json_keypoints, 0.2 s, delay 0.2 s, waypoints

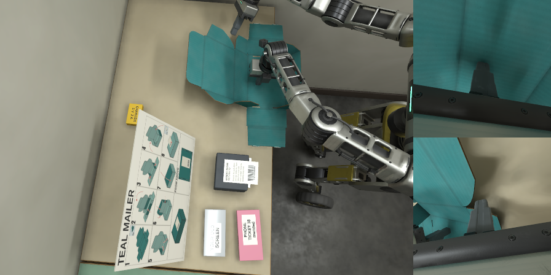R 629 -272 71, 25 53 -81, 35 -83 -44, 0. L 492 -115 15, 7 2 -100, -98 -18 -7, 0. Base. Camera 581 426 1011, 5 -27 -96, -97 -23 1
{"right": {"points": [599.2, -336.3, 168.1, 625.8, -264.1, 75.5, 632.8, -280.6, 66.8]}, "left": {"points": [483.3, -116.9, 134.7, 482.1, -116.6, 14.2, 501.7, -113.1, 15.7]}, "base": [0.0, 0.0, 0.000]}

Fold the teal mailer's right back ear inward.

{"right": {"points": [576.1, -329.9, 138.6, 603.5, -258.6, 45.5, 611.5, -276.0, 36.9]}, "left": {"points": [482.1, -116.5, 127.9, 480.2, -116.6, 7.5, 500.8, -112.8, 9.0]}, "base": [-0.1, 0.0, 0.000]}
